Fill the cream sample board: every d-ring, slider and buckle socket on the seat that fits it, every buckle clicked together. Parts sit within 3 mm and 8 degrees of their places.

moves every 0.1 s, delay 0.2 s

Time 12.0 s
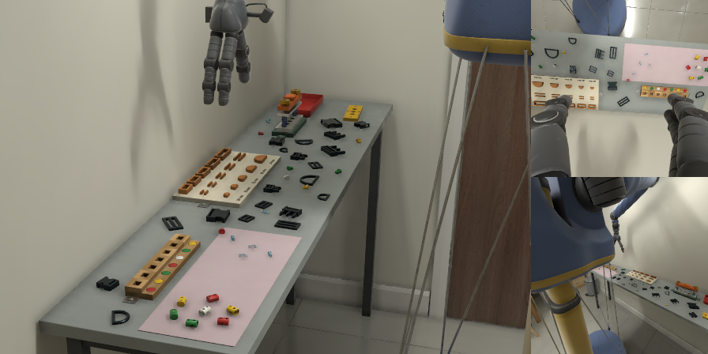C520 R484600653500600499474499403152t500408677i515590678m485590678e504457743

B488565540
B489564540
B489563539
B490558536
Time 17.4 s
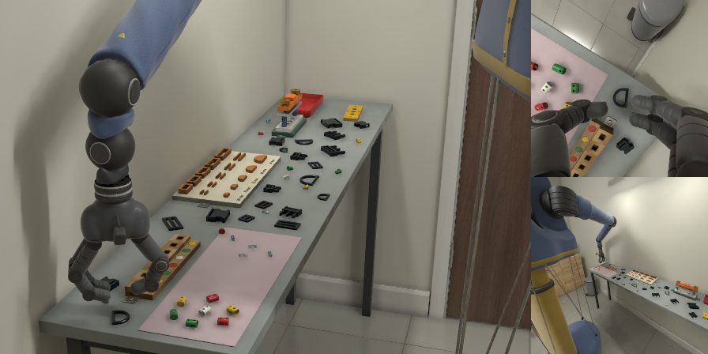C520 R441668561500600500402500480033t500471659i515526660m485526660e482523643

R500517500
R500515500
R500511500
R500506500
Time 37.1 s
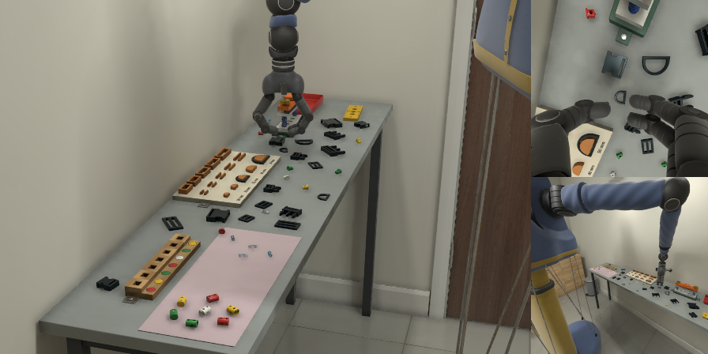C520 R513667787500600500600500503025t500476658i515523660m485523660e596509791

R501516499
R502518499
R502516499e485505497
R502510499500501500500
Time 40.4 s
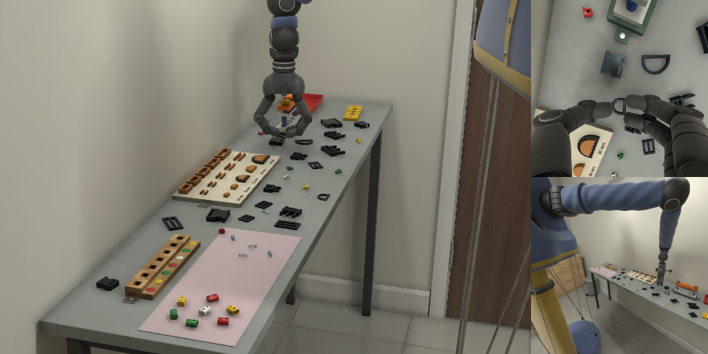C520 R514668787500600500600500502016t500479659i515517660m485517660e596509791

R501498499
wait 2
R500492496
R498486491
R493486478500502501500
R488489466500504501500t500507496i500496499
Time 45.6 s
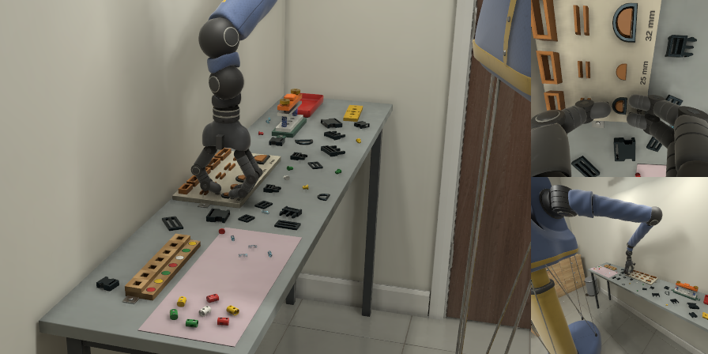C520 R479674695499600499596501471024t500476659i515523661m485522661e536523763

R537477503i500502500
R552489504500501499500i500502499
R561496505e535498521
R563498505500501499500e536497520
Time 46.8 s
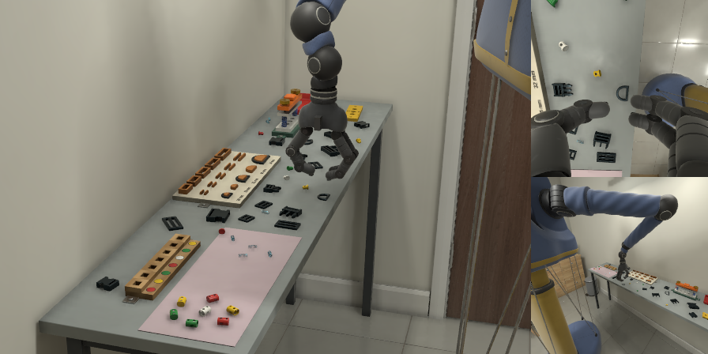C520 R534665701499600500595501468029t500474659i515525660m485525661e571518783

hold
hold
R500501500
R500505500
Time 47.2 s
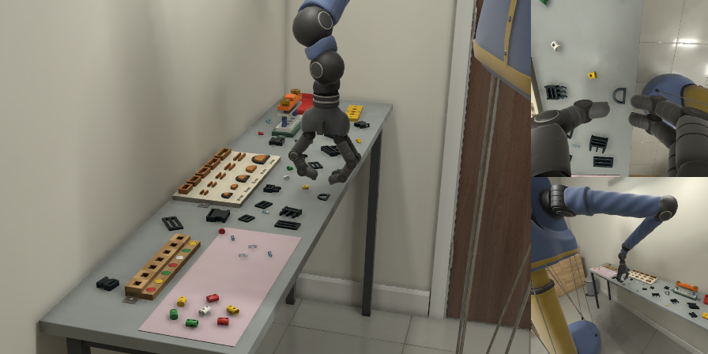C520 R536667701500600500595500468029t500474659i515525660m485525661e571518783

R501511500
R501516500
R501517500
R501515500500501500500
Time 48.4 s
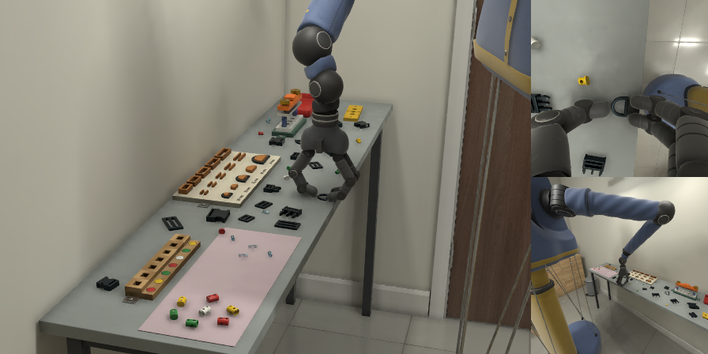C520 R536678702500600500595500468025t500476659i515524660m485523660e567523781

Rt500498500i500500501m500500501
Rt500500498i500499499m500498499
Rt500503497i500498498m500497498
Rt500506497i500494497m500494497
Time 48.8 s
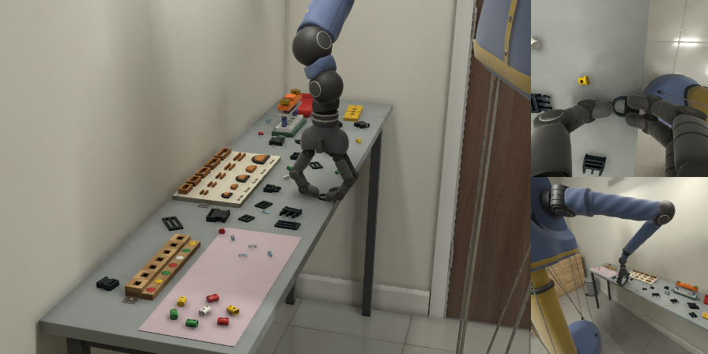C520 R536678702500600500595500468019t500478659i515520661m485520661e567523781

Ri500495498
R500498499
R500497499m500495498
R501497499
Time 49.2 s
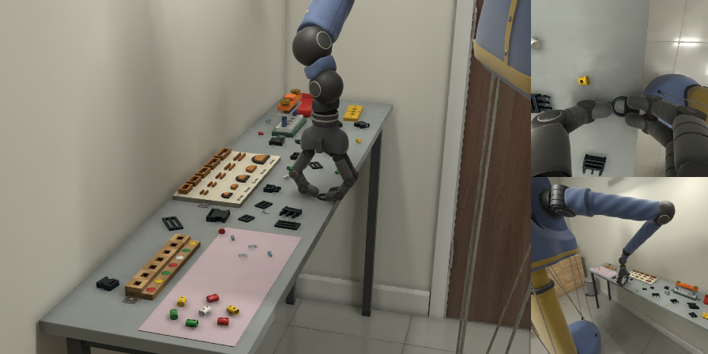C520 R536678702500600500595500468019t500478658i515520660m485519660e567523781

R501497499
R501494499
R501490500
R501482500
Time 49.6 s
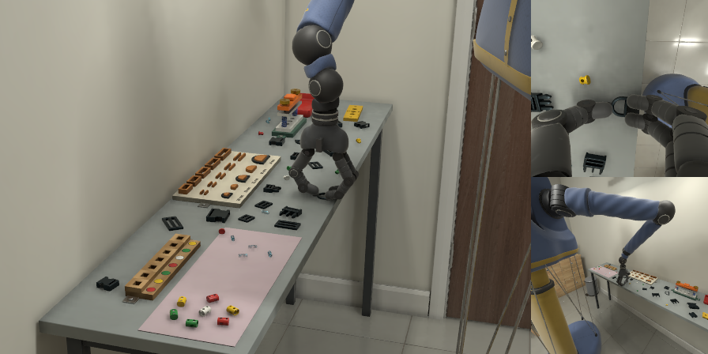C520 R535677701500600500595500468019t500478659i515520660m485519660e568523781

R501476499
R501480498
R501488499
R500494499
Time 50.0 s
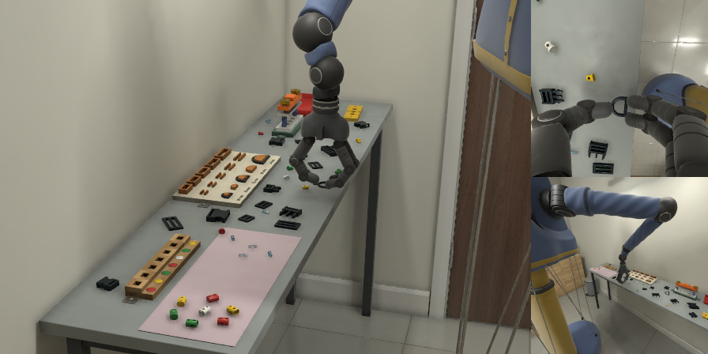C520 R536670702500600499595500467019t500478659i515520660m485519660e571520783

hold
hold
hold
hold
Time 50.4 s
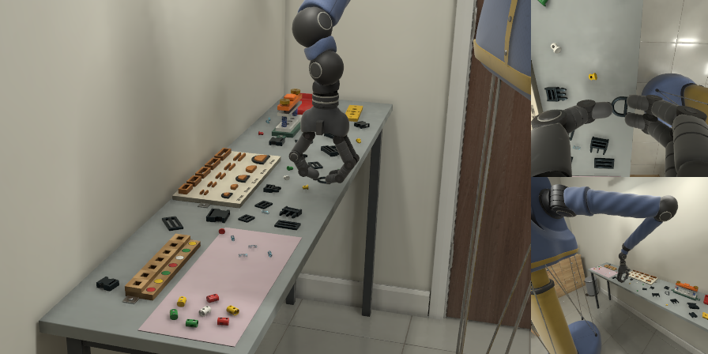C520 R535668702500600499595500468019t500478659i515520660m485519660e572519783

hold
R497492500
R489486501e499491501
R474486503501499501500
R457490504501498501500
R445495506501497500500
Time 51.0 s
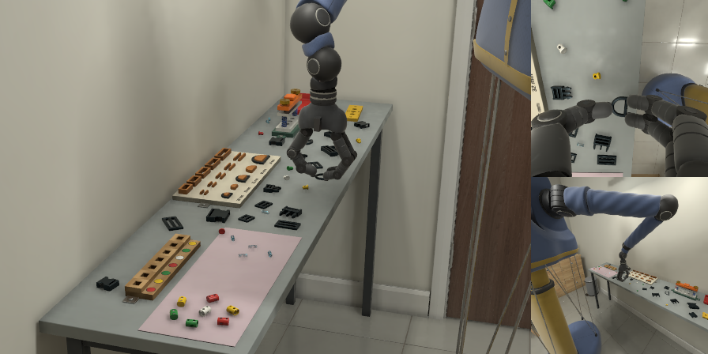C520 R533665702500600499595500468019t500478659i515520660m485519660e572517783

R439497508501497500500
R438498508501498501500e469498486
R439500508501498502500
R447506506501498502500
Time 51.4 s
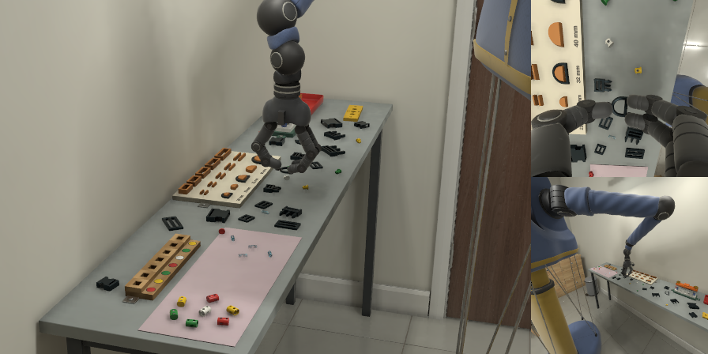C520 R510663705500600500596500471019t500478659i515520660m485519660e561517779

R459513505501498501500
R477514503
R491510501
R499504500
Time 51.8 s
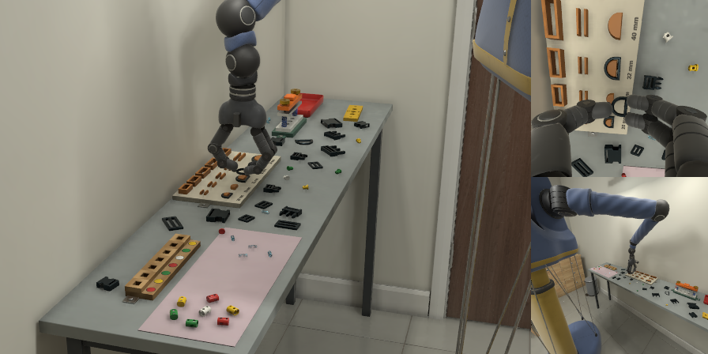C520 R486666708499600501597501474019t500478659i515520660m485519660e548518772

R501500499
hold
hold
R501502499
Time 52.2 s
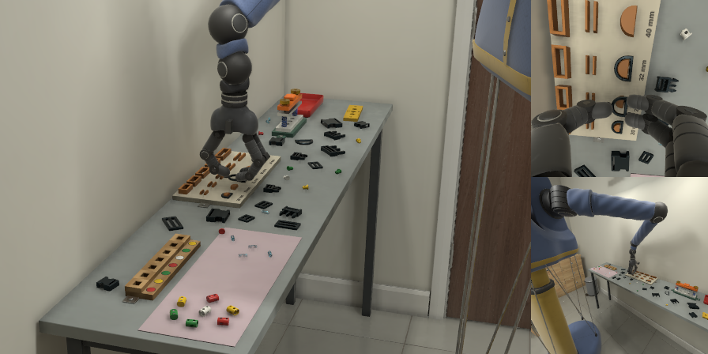C520 R483669708498600501597502475019t500478659i515520660m485519660e546520770

R501505499
R501506498499500501500
R501505498
R502505499499500500500
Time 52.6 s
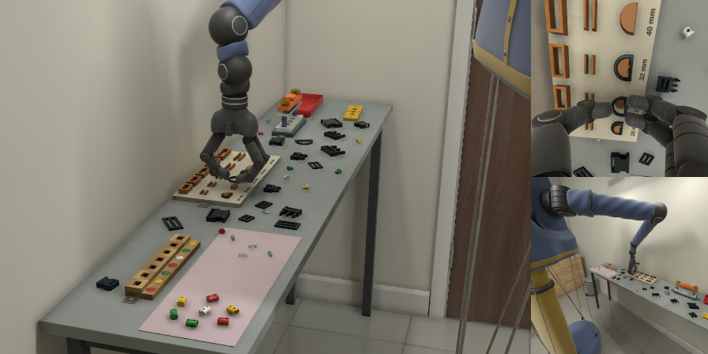C520 R483671708498600501597502475019t500478659i515520660m485519660e546521770

R501505498
R501504498e496502497
R501503499e498500499
hold
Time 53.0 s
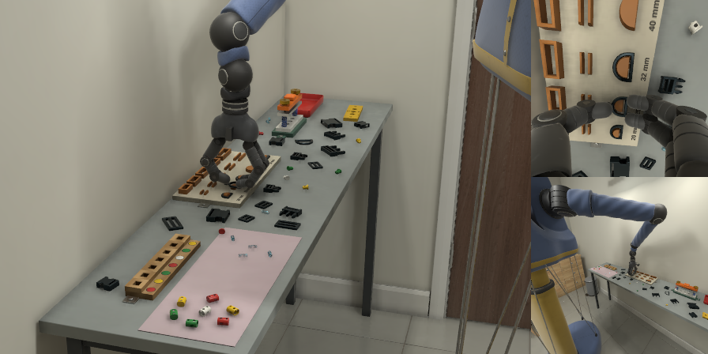C520 R483674708498600500597502475019t500478659i515520660m485519660e546522770

hold
hold
Rt500504498i500498500m500497499
Rt500500499i500500501m500499500
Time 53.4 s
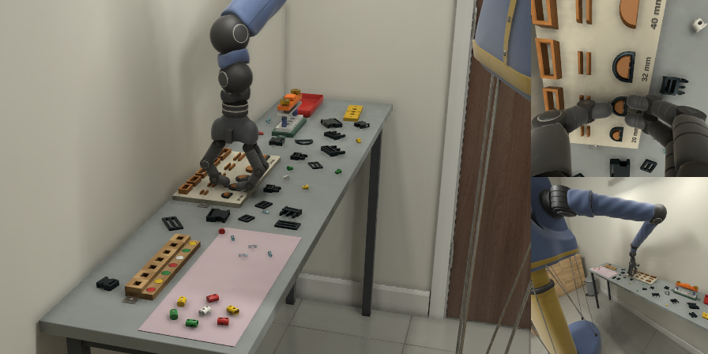C520 R483675708498600500597502474019t500478659i515519660m485519660e545522769

Rt500498500i500502500m500502500
R501499499t500497500i500503500m500503500
Rt500496500i500504499m500504500
Rt500498500i500503500
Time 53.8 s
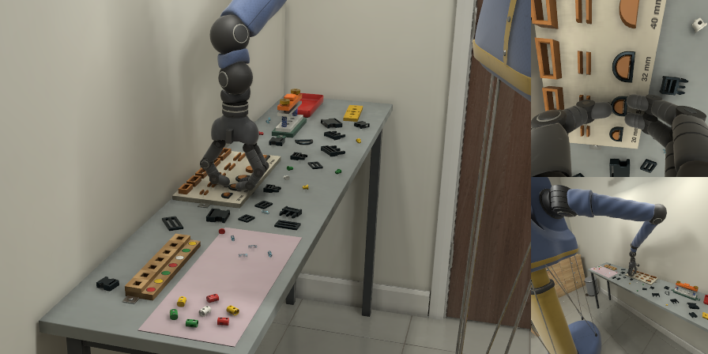C520 R483675708498600500597502475020t500477658i515520660m485520660e545522769

Rm500502500
hold
R501495499
R501489499
R504480495
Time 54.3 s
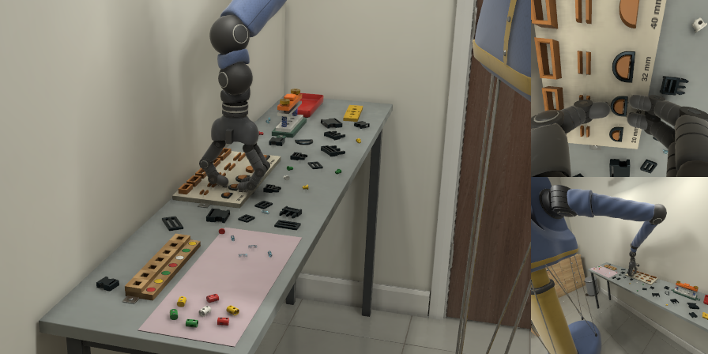C520 R483675708498600500597502474026t500474658i515523660m485523660e545522769

R508470487500501500500
R515472475t500492500i500508500m500508500
R525484460500502499500t500488502i500513502m500513502e492500495
R531494451501503499500e483504489
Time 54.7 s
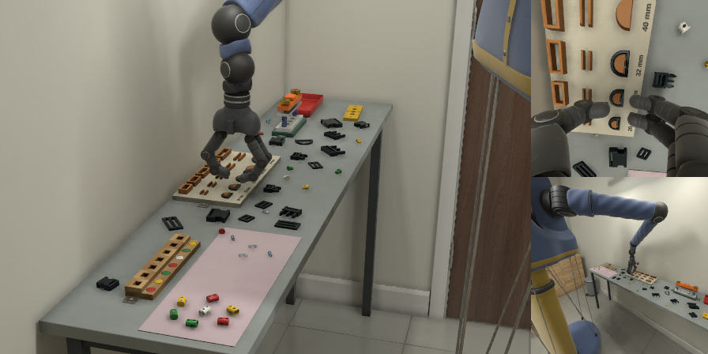C520 R485667705497600500596502474027t500474658i515523660m485523660e548519771

R533498446501503499500t500494502i500507502e479510485
R534499445500502499500e477512482
R535499444500502499500e474513479
R533500449500502499500e474514477
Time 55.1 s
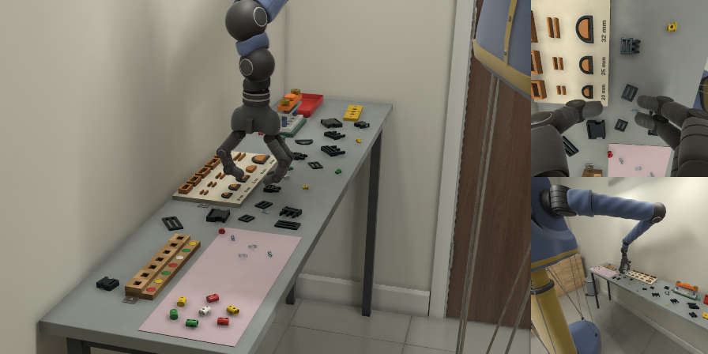C520 R497663686498600501595502470050t500463660i515535662m485535662e541520767

R528503457500502499500
R520506470499502499500
R511509484
R505507494
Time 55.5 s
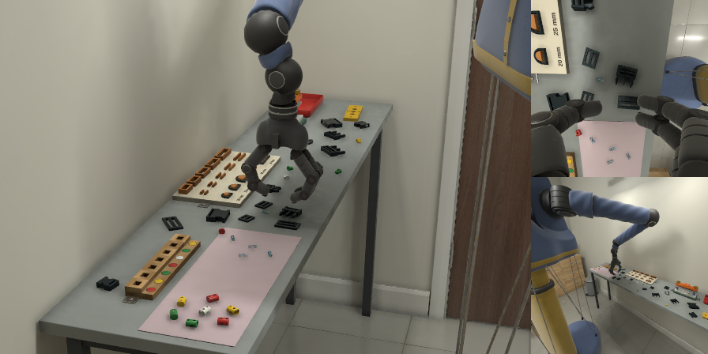C520 R511664664499600501594502467051t500462661i515536662m485536662e530527756

R502503498
hold
hold
hold
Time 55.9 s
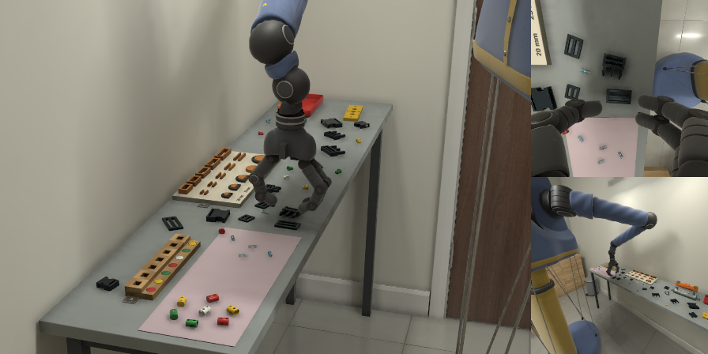C520 R514667660499600500594501466051t500462661i515536662m485536662e528530754

R500503500
R500509500
R501517500
R501521500
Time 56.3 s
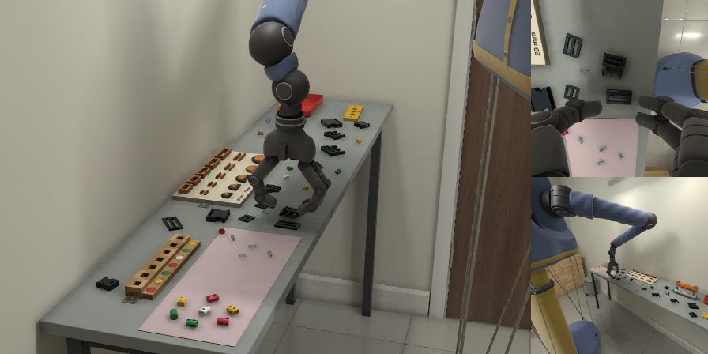C520 R514669660500600500594500466051t500462661i515536662m485536662e528530754

R501517500500500500500e500508497
R501510499
R500504499
hold
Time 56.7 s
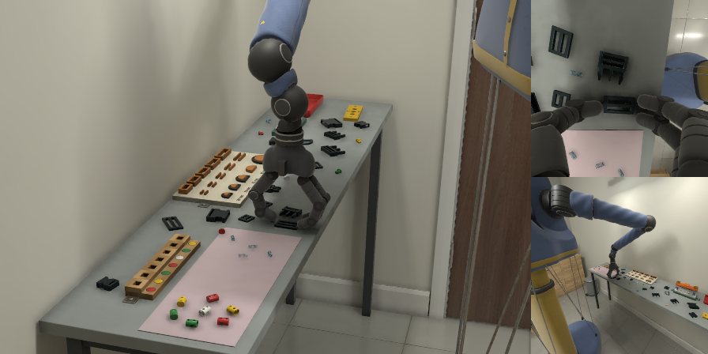C520 R514677660500600500594500466051t500462661i515536662m485536662e527535752

hold
Rt500505498i500496498m500495498
Rt500506498i500495498
Rm500495498
Rt500502499i500496499m500496499
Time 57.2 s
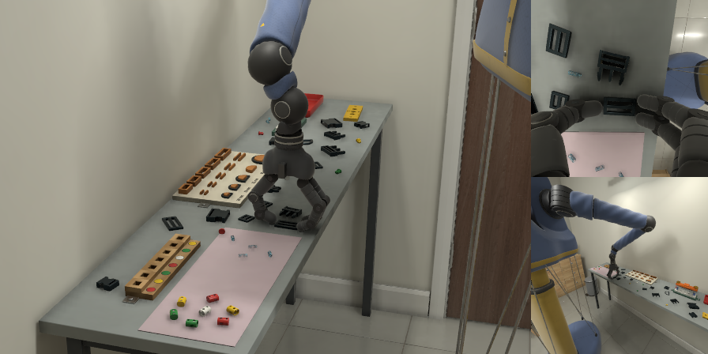C520 R514678660500600500594500466050t500463661i515535662m485536662e527535752

Rt500498500i500499499m500498499
Rt500499500i500498499m500498499
Rt500501500m500498499
R501498499t500505498i500495499m500495499
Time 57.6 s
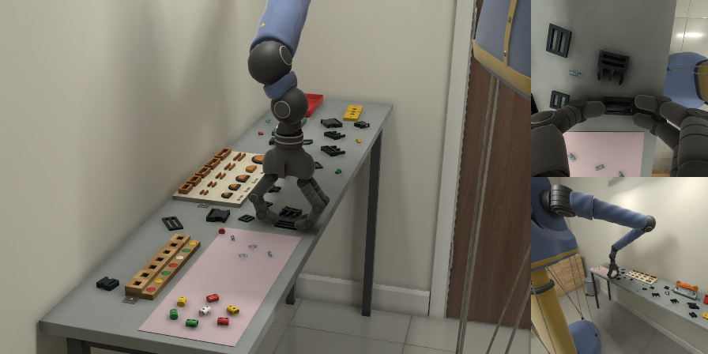C520 R514678660500600500594500466043t500466659i515531660m485531660e527535752

hold
R501497499t500506497i500494499m500494499
R501496499
R501494499t500507497i500494498m500494498
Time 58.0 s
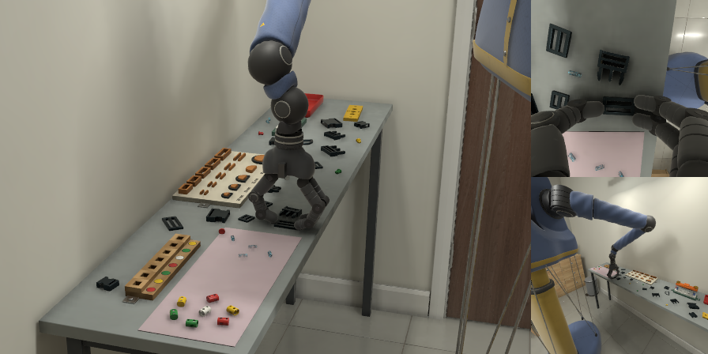C520 R514678660500600500594500466043t500466659i515531660m485530660e527535752

R501490499
R500482499
R501477499
R502481500
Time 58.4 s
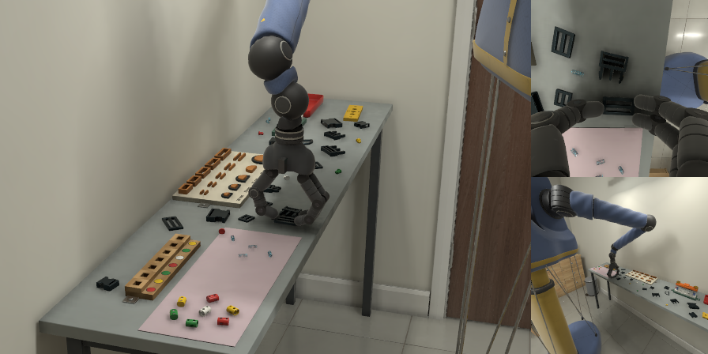C520 R514674660500600500594500466042t500465659i515530660m485530660e528534752

R501487500
hold
hold
hold
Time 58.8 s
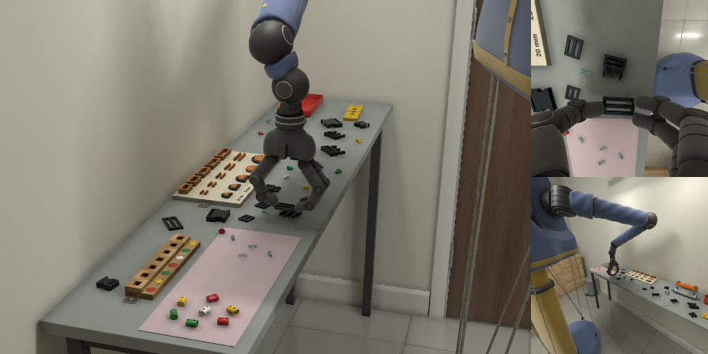C520 R514667660500600500594500466042t500465659i515530660m485530660e528530754

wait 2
R501498499
R500495501500501500500
R498489504500503500500
R495487514500508501500e512487513
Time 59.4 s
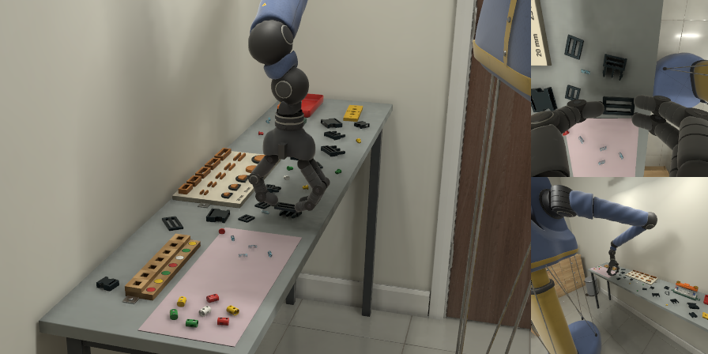C520 R514667660500600500594500466042t500465659i515530660m485530660e528530754

R489489529501515501500
R483492542501522501500
R480496551500527502500
R479498555500529503500
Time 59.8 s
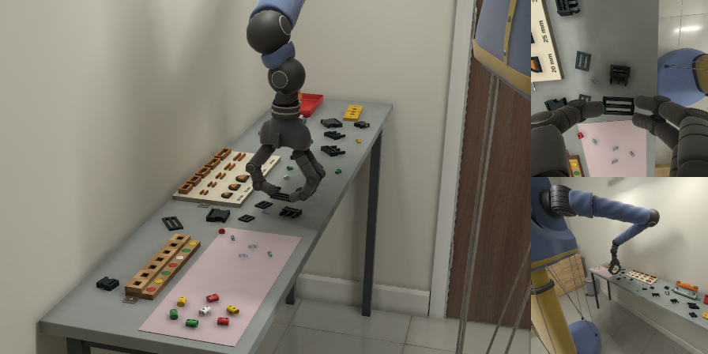C520 R511663667499600500589501454042t500465659i515530660m485530660e533525759

R478499557500530503500e536490524
R477499555500530503500e531489520
R477498554500530503500e529492517
R477498556499530503500e528493515
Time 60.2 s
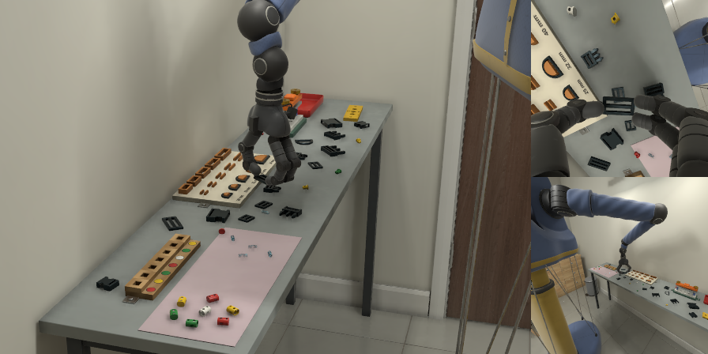C520 R501662692496600501561503421042t500465659i515530660m485530660e549521772

R478499557499529503500
R478498556499529503500
R478498555499529503500
R480502549499526503500
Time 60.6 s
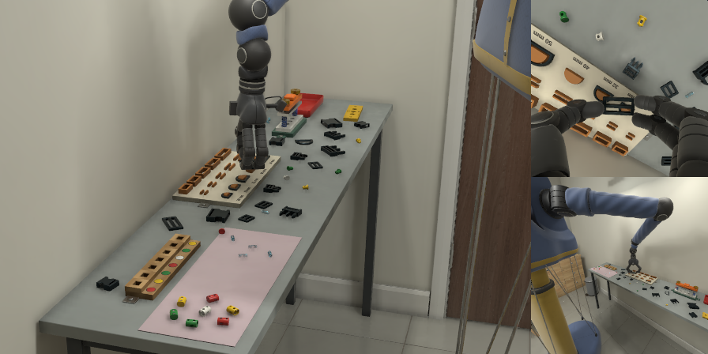C520 R490662717493600501519502402042t500465659i515530660m485530660e561517779

R484508540500522503500
R490512527500515502500e498502499
R495510512500507501500e494503497
R498506503
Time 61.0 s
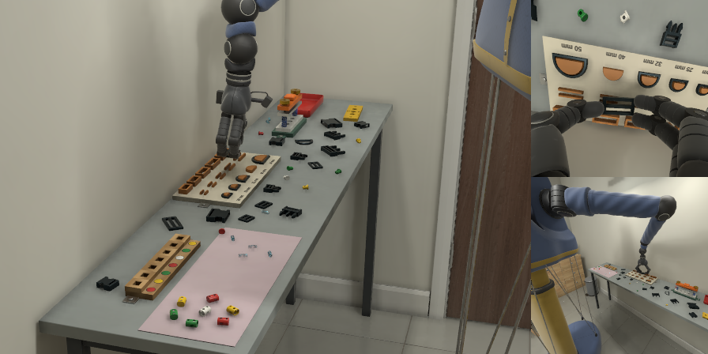C520 R481664739491600502479500402042t500465659i515530660m485530660e567518781

hold
hold
hold
R502501499500501501500
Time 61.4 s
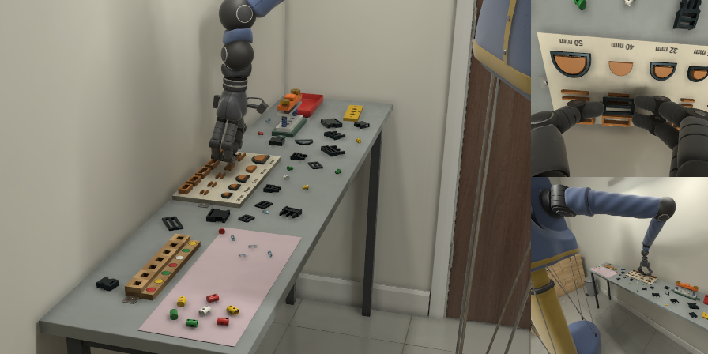C520 R479668743490600502472500404042t500465659i515530660m485530660e566518781

R502504499
R502506500500500501500
R502506500500500502500
R502505499
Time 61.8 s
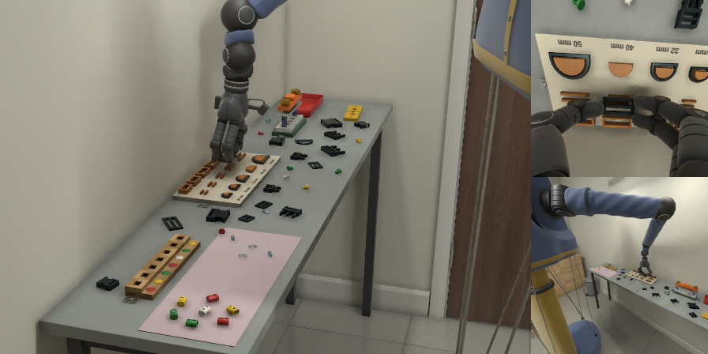C520 R479669743490599502472499404042t500465659i515530660m485530660e566519781

R502504499
R501504499
R501503499
hold
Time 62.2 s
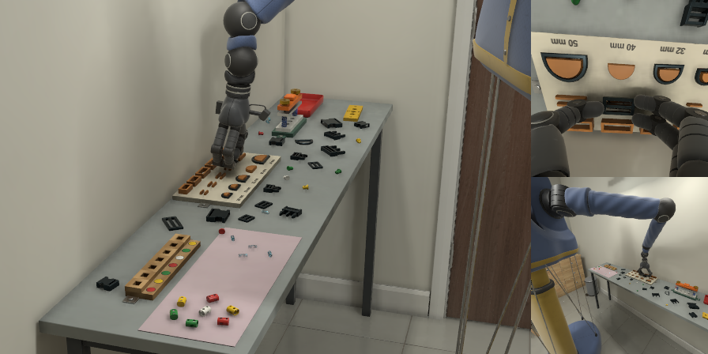C520 R479673743488599502472499404042t500465659i515530660m485530660e566520781

R501499499
hold
hold
Rt500505498i500495498m500495498
Rt500502499i500498499m500498499
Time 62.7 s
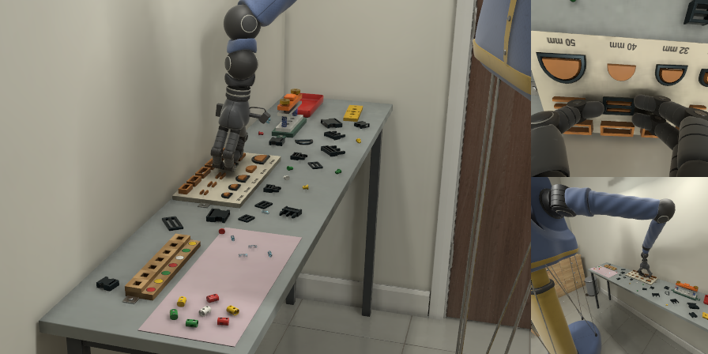C520 R479674743488599502472499404042t500465659i515530660m485530660e566520780

Rt500499501i500501500m500501500
Rt500498504i500503500m500503500
Rt500497505i500504500m500504500
Rt500499501i500505502m500506502
Rt500500498m500504502
hold
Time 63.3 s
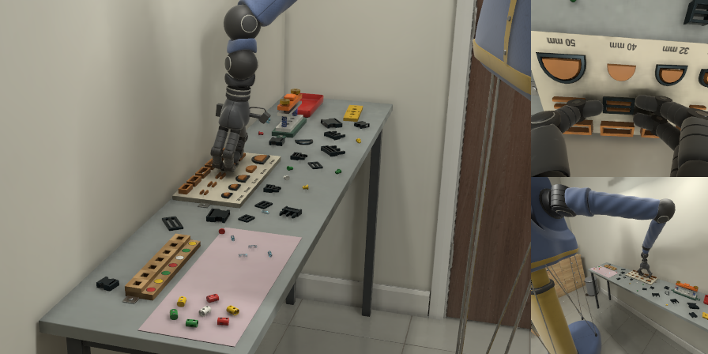C520 R479674743488599502472499404047t500463663i515533660m485533660e566520780

R501498499
R505495498t500499500
R511491496
R524483493
R535477491t500505498i500496498m500496498
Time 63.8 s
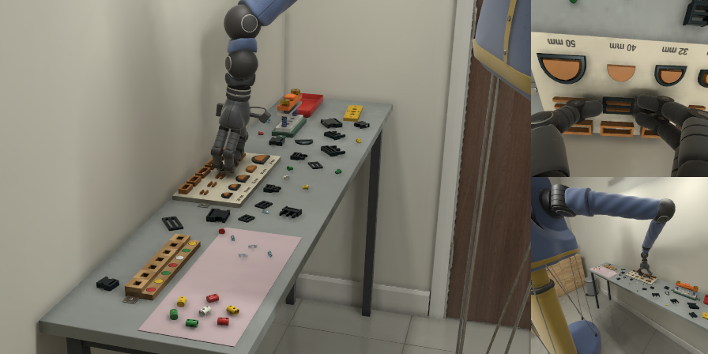C520 R480673743488599502472499404050t500463661i515536662m485536662e566520781

R539477500500498499500i500495498m500495498
R538482513500496498500m500495498
R535489531500494498500i500496499m500497499
R531495546500492497500t500502500m500497500
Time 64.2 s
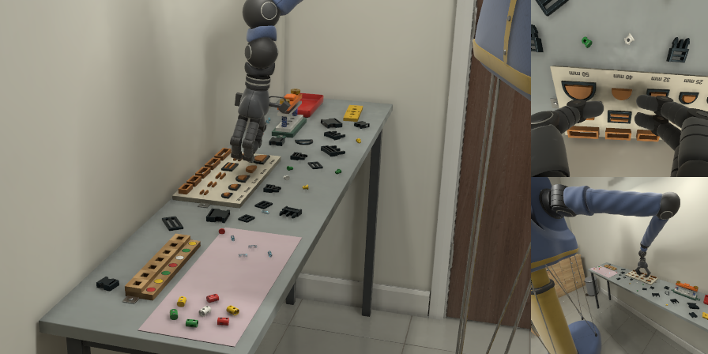C520 R493665741488599503473499404045t500466660i515533661m485533661e578515786

R530498553499491496500t500502500m500498500
R531499555500490496500
R531498555500490497500
R531498554500490497500
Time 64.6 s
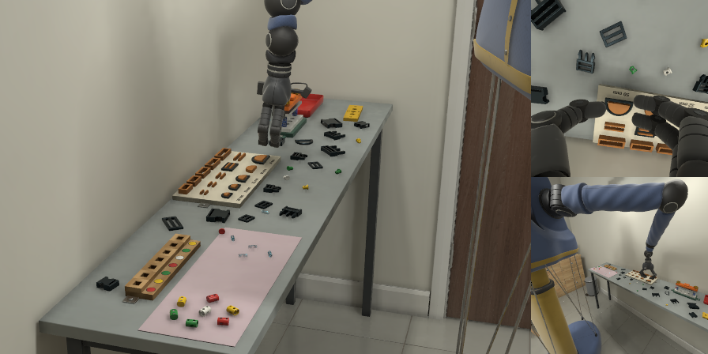C520 R508663760492600501484500401039t500469659i515529660m485530660e594510790

R531498555500491497500
R530499554501491497500
R526502546501492498500
R521505536500494498500
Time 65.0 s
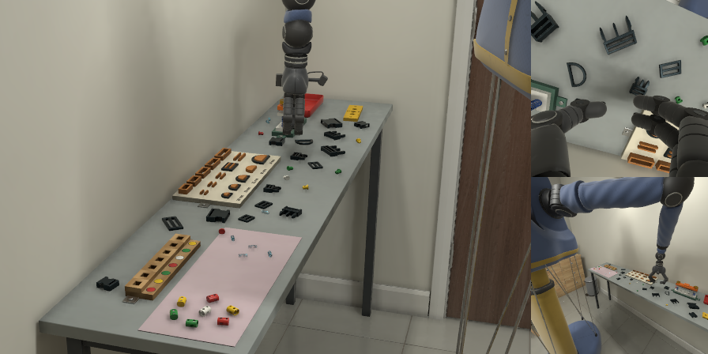C520 R521663785496600500500500400038t500469659i515529660m485530660e607506792

R512506521500496499500
R506507509
R502504502
hold
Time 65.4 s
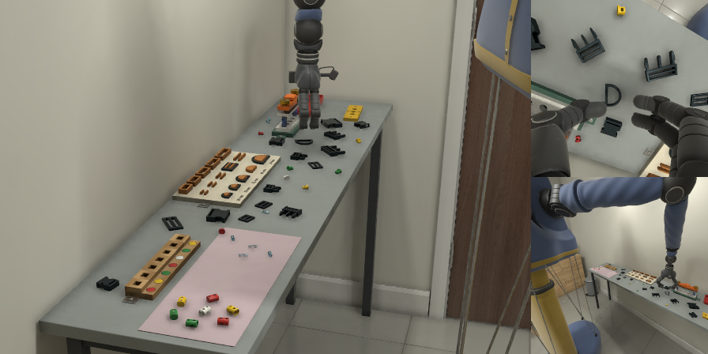C520 R530666801499600499510499400038t500469659i515529660m485529660e610504793

hold
R501501500
R500505501
R499511502501500499500
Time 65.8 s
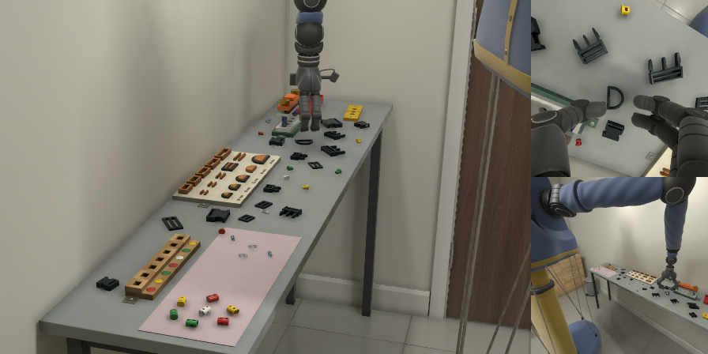C520 R530667802499600500510500400038t500469659i515529660m485529660e610505793

R498516503
R499517502
R500515501500500500500
R501510500
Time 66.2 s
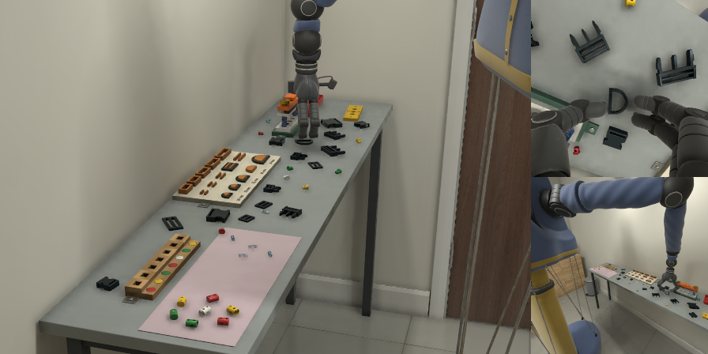C520 R529673804500600501510501400037t500469659i515529660m485529660e605507792

R502505499
R501501499
hold
hold
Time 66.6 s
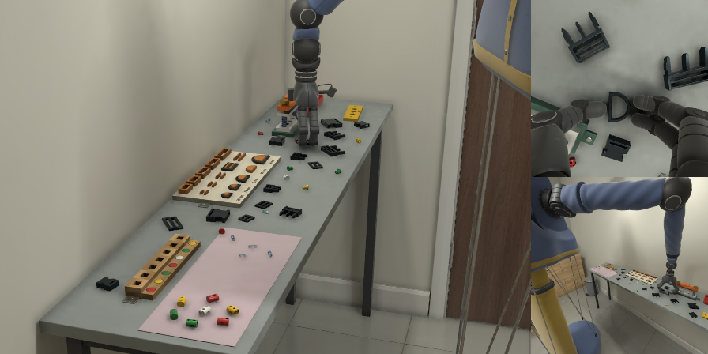C520 R529678804500600500510500400037t500469659i515529660m485529660e602510791

Rt500504500i500495500m500495500
hold
Ri500495500m500495500
Rt500503500i500495500m500495500
Rt500503500i500495500m500495500
